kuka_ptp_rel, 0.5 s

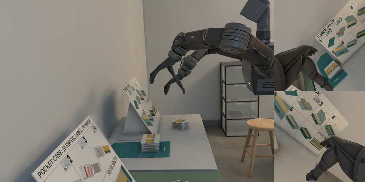R joints 111 56 -119 124 56 -63 79, 501 -198 163, 0 0 -100, 100 0 0, 81, tips 13 -15 101, 18 91 104, 3 94 103, -11 95 99, -24 92 83. L joints 130 51 -117 115 83 -66 61, 520 187 299, -1 1 -100, -100 6 1, 81, tips 12 21 98, 18 -100 98, 3 -99 99, -11 -101 96, -24 -96 80. Torso joints 701. Base. Camera 400 1532 532, 18 -96 -19, -98 -17 -7

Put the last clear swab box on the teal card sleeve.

R: PTP_REL {A1 0.09, A2 0.01, A3 0.03, A4 0.09, A5 0.06, A6 -0.09, A7 0.01}
L: PTP_REL {A1 -11.99, A2 -14.82, A3 -1.53, A4 2.64, A5 -13.60, A6 8.42, A7 12.12}
L: SET_thumb({thumb_x 0.0, thumb_y -6.3, thumb_z 2.4})
L: SET_index({index_x -0.1, index_y 6.0, index_z 2.7})
L: SET_middle({middle_x 0.0, middle_y 0.1, middle_z 0.1})
L: SET_ring({ring_x 0.0, ring_y 2.8, ring_z 0.8})
